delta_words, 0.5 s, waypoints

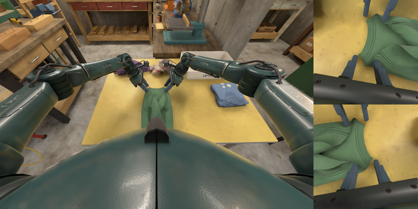R 62 486 484, -47 88 -4, -2 3 100, 39. L -65 486 482, 47 88 -1, 2 -3 -100, 40. Base. Head 0 54. Camera 1324, 0 81 59, 100 0 0

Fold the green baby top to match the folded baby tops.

R down 4 away 1 tipnear 5 tipright 1 close 1 L down 5 tipnear 5 B499500500 E500496
